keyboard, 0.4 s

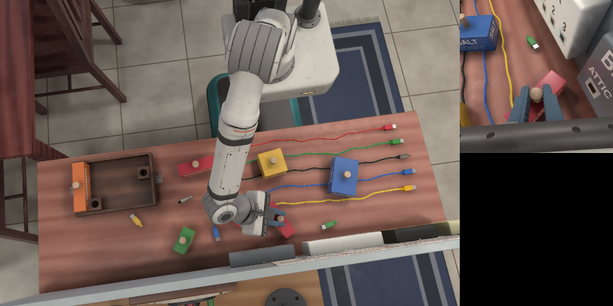R 137 1031 73, 72 69 -9, -12 0 -99, 18. Camera 1099, 0 97 24, 100 0 0

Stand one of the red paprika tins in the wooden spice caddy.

> a1 r13 x18
